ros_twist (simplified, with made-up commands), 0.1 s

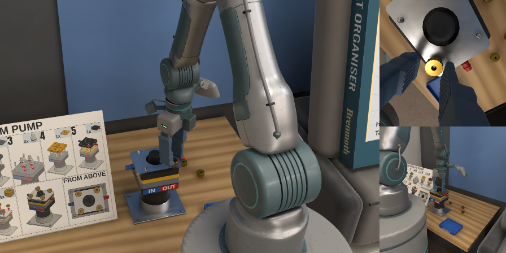R 436 75 199, 0 0 -100, 68 -74 0, 31. Base. Camera -619 366 1086, 77 -24 -59, -26 -96 5

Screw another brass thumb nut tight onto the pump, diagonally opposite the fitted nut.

twist: {linear: {x: 0.042, y: -0.017, z: 0.075}, angular: {x: 0.01, y: -0.01, z: 1.27}}
gripper: {position: 0.031}
cmd_vel: {linear: {x: 0.000, y: 0.000}, angular: {z: 0.00}}
